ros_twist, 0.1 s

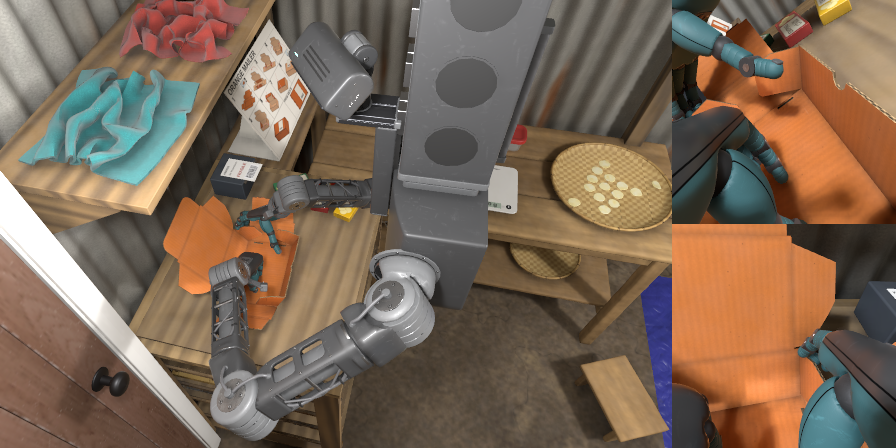R 448 -80 79, 6 41 -91, 86 -48 -16, 96, tips 16 -36 107, 21 129 107, 4 130 109, -12 130 105. L 430 12 28, 1 0 -100, -3 100 0, 23, tips 15 -20 125, 15 -73 126, 7 -44 74, -10 -40 66. Base. Camera 65 652 1216, 12 -59 -80, -98 -19 -2

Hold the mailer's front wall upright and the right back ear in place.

right_twist: {linear: {x: -0.061, y: -0.016, z: -0.014}, angular: {x: 0.02, y: 0.01, z: 0.28}}
right_gripper: {position: 0.096}
right_thumb: {thumb_x: 0.000, thumb_y: 0.000, thumb_z: 0.000}
right_index: {index_x: 0.000, index_y: 0.000, index_z: 0.000}
right_middle: {middle_x: 0.000, middle_y: 0.000, middle_z: 0.000}
right_ring: {ring_x: 0.000, ring_y: 0.000, ring_z: 0.000}
left_twist: {linear: {x: 0.000, y: 0.000, z: 0.000}, angular: {x: 0.00, y: 0.00, z: 0.00}}
left_gripper: {position: 0.018}
left_thumb: {thumb_x: 0.000, thumb_y: 0.000, thumb_z: 0.000}
left_index: {index_x: 0.000, index_y: 0.000, index_z: 0.000}
left_middle: {middle_x: 0.000, middle_y: 0.000, middle_z: 0.000}
left_ring: {ring_x: 0.000, ring_y: 0.000, ring_z: 0.000}
cmd_vel: {linear: {x: 0.000, y: 0.000}, angular: {z: 0.00}}
